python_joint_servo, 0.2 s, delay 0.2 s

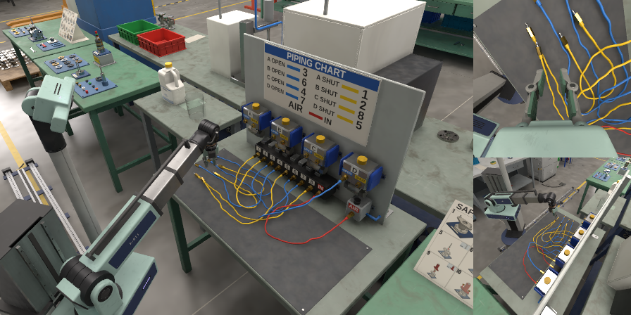R joints -74 107 122 122 12 -97 -49, 207 694 143, -15 21 -97, 82 58 0, 28. Torso joints 519. Base. Camera 750 -449 1125, -27 75 -61, 95 31 -4
arm.servo_j([-1.285, 1.869, 0.122, 0.122, 0.202, -1.699, -0.857])
arm.gripper.move(0.028)
torso.move(0.519)
base.move(0.000, 0.000, 0.000)

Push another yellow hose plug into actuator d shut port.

arm.servo_j([-1.351, 1.771, 0.115, 0.115, 0.214, -1.622, -0.956])
